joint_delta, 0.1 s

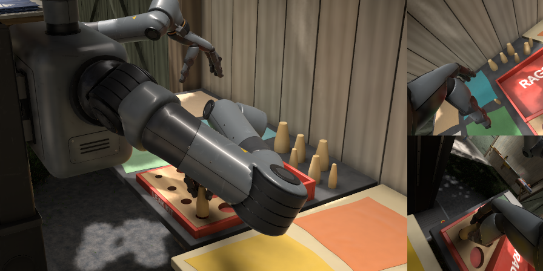R joints 31 64 -51 139 88 -66 -46, 321 -67 87, 0 0 -100, -42 91 0, 15, tips 17 30 124, 25 63 125, 6 61 124, -14 42 56. L joints 17 76 -12 137 55 -81 54, 511 261 257, 0 0 -100, -100 0 0, 96, tips 17 13 122, 29 -106 123, 6 -107 125, -18 -107 121. Torso joints 667. Base. Camera -249 -1027 722, 47 79 -40, 86 -51 0

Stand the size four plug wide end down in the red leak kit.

R498498496497496502498485t501510498i500495499m500495498r500500500
